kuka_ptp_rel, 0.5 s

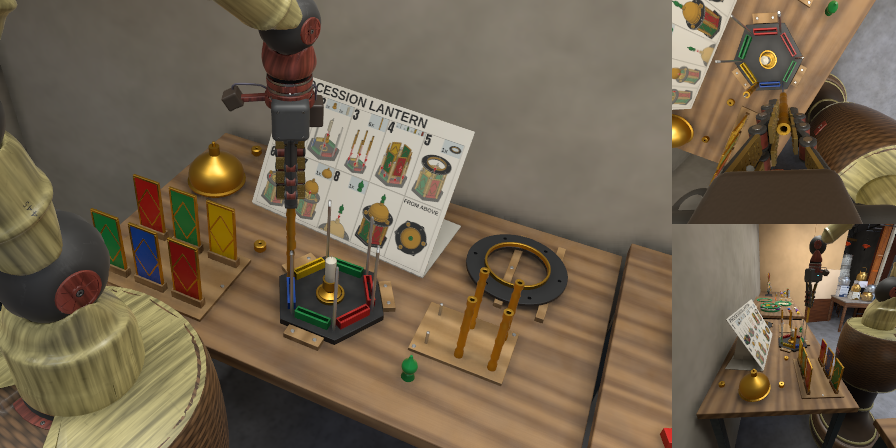R joints 7 -15 30 116 -1 48 44, 409 -47 293, 0 -1 -100, -77 -64 1, 13. Torso joints 244. Base. Camera -234 -559 929, 64 42 -65, 58 -81 4

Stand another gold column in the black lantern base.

PTP_REL {A1 -0.14, A2 4.07, A3 5.21, A4 0.66, A5 -0.13, A6 -9.93, A7 0.32}
GRIP(8.4)
